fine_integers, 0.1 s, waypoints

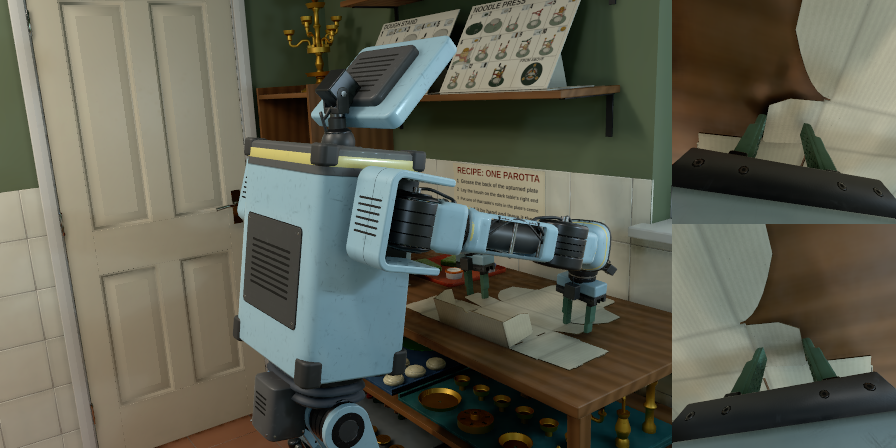R 592 -166 28, 0 9 -100, 2 -100 -9, 51. L 581 173 26, 1 -8 -100, 3 -100 8, 49. Base. Camera -679 -1137 650, 50 84 -21, 85 -53 -7
59203,-16580,2807,-30500,-331,-12,5104,58051,17318,2642,30644,513,89,4876,0,0,0

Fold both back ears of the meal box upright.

59089,-14752,5798,-30378,-380,2,5003,58068,15466,5646,30484,450,119,4776,-21,-2,3
